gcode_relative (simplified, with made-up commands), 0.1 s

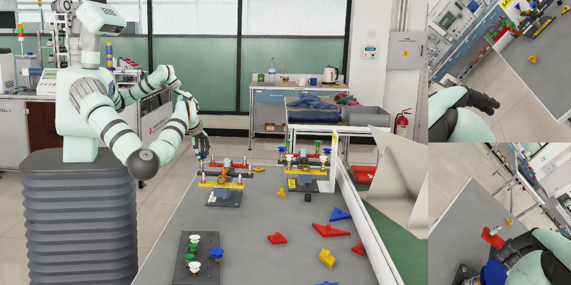R 419 -117 962, 9 -2 -100, 58 81 4, 20, tips 12 21 104, 20 54 105, 5 52 105. L 400 412 1038, 0 0 -100, -98 17 0, 81, tips 13 10 103, 18 -89 104, 3 -90 105. Base. Camera 252 -1683 1382, 13 96 -23, 99 -13 1

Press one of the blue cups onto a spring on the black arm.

T1 G91 G1 X-0.4 Y0.3 Z-3.3 A0.0 B0.0 C0.0 S4.4
